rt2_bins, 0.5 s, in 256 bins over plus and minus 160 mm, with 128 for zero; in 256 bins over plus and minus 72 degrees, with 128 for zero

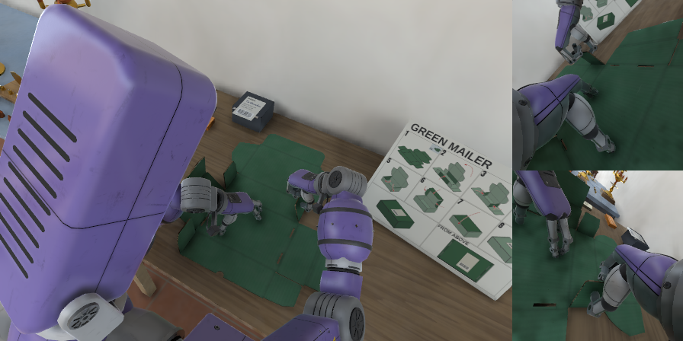R 610 -116 46, 3 5 -100, 37 93 5, 7, tips 16 17 108, 20 36 72, 6 44 75, -10 41 67. L 478 -10 15, 3 -1 -100, -85 52 -3, 96, tips 15 12 122, 24 -104 125, 6 -106 126, -10 -40 66. Base. Camera 88 -219 788, 58 26 -77, 48 -88 6

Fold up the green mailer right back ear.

0 127 162 97 134 126 128 241 128 128 128 128 128 128 128 128 128 128 128 128 128 128 128 128 128 128 22 128 128 128 128 128 128 128 128 127 128 128 128 128 128 128
